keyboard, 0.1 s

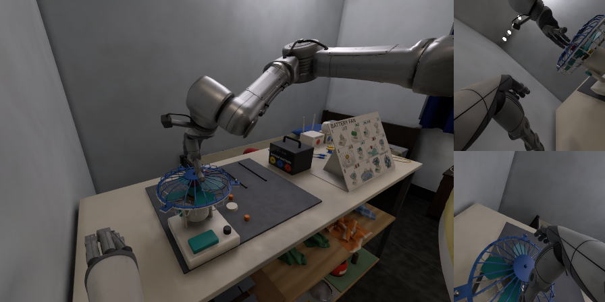R -99 273 518, -7 100 -3, -30 1 95, 104, tips 6 -32 120, 25 136 117, 7 134 120, -11 135 116. L -215 350 262, -60 59 55, 24 78 -58, 104, tips 9 10 133, 25 -112 135, 7 -113 135, -11 -113 131. Base. Camera 507, 0 39 92, 100 1 0

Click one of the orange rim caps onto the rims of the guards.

R> d5 r1 w7 i1 l1
